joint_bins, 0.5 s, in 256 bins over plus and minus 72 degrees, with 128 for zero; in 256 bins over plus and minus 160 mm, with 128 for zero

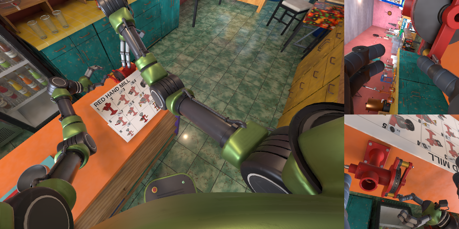R joints -25 64 62 -22 -99 -143, 722 51 349, -9 8 -99, -93 34 11, 126, tips 0 -75 146, 12 74 147, -12 74 147. L joints 19 38 63 49 -86 -60, 793 248 217, 66 -75 -1, -13 -11 -98, 40, tips 0 28 145, 12 -29 147, -12 -29 146. Torso joints 653. Base. Camera 102 -12 782, 49 -12 -87, -23 -97 0

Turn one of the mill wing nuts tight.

128 129 127 128 129 128 255 128 128 128 128 128 128 128 128 128 129 137 103 130 137 115 85 128 128 127 128 128 128 128 128 128 128 128 128 128
